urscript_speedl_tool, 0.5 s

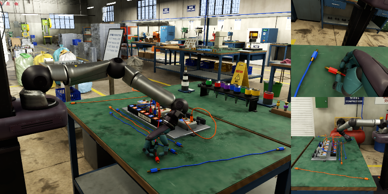R 44 506 871, 4 91 -40, -99 0 -10, 9, tips 18 30 106, 18 65 108, 6 44 74, -10 40 66, -21 39 60. Base. Camera 510, 0 27 96, 100 0 0

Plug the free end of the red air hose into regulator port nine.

speedl(in_tool([-0.001, 0.000, 0.003, 0.00, 0.00, 0.00]), a=5)
rq_move(246)
set_thumb([-0.002, 0.008, 0.000])
set_index([0.000, -0.010, 0.000])
set_middle([0.000, 0.000, 0.000])
set_ring([0.000, 0.000, 0.000])
set_little([0.000, 0.000, 0.000])
set_base([0.000, 0.000, 0.000])
